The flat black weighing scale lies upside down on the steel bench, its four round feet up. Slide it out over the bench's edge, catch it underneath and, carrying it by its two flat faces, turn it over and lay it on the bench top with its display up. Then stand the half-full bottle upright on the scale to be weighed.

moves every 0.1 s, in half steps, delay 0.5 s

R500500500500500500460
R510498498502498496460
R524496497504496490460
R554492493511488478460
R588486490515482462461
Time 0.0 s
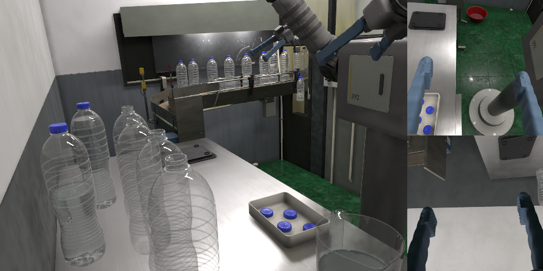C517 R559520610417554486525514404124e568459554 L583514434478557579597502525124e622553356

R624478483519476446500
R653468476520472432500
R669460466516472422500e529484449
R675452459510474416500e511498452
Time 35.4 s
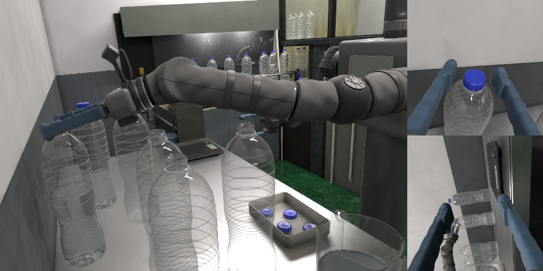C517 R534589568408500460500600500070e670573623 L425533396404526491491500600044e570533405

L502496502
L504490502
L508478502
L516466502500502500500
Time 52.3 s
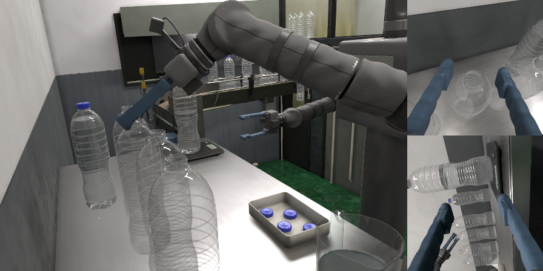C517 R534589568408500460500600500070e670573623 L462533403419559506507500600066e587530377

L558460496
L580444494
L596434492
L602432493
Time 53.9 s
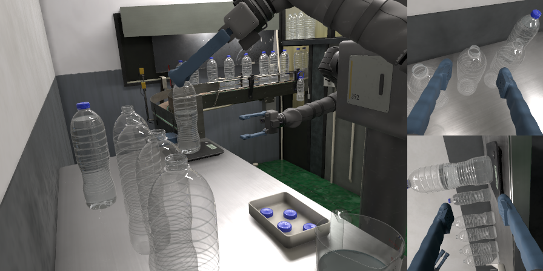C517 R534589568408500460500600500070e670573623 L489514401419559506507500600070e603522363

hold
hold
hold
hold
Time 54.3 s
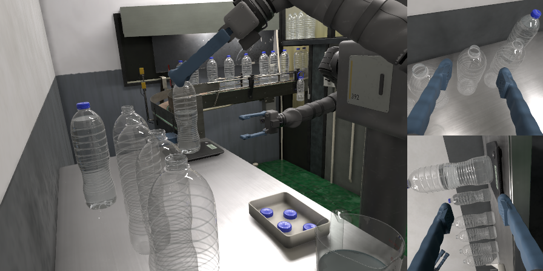C517 R534589568408500460500600500070e670573623 L489514401419559506507500600070e603521363

hold
hold
hold
hold
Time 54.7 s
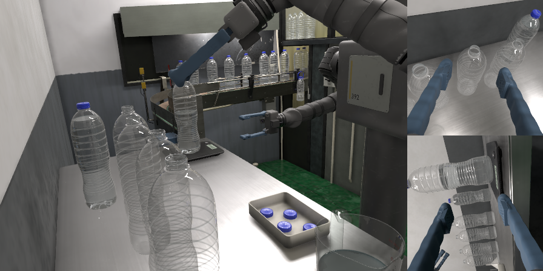C517 R534589568408500460500600500070e670573623 L489514401419559506507500600070e603521363

done
